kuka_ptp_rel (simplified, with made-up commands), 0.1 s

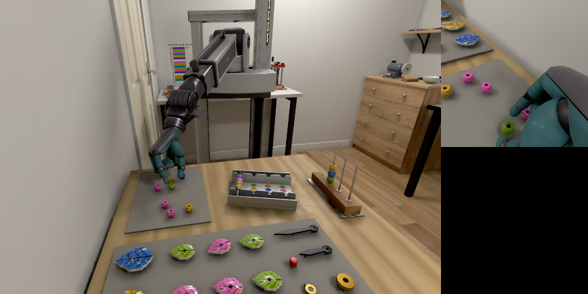R joints 17 72 65 -4 -29 43, 694 -165 42, 32 28 -91, 66 -75 0, 12, tips 15 26 122, 15 69 123, 6 36 87, -9 32 78, -18 32 70. Torso joints 683. Camera 1247 -14 372, -92 -3 -40, -2 100 -2

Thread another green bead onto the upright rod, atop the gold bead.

PTP_REL {A1 0.16, A2 -0.49, A3 2.3, A4 0.18, A5 0.50, A6 -0.26}
GRIP(12.3)
